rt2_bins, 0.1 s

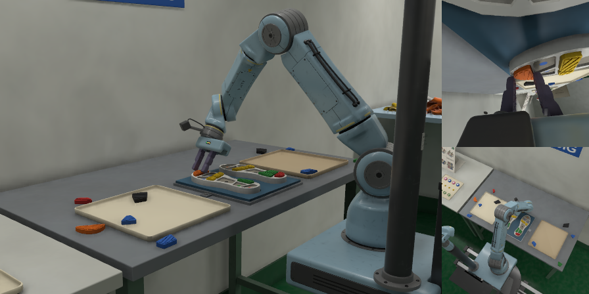R 553 109 47, 5 56 -83, -100 9 0, 28. Base. Camera -365 1087 382, 63 -75 -20, -76 -65 0

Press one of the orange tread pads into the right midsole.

0 128 128 129 129 128 128 107 128 128 128
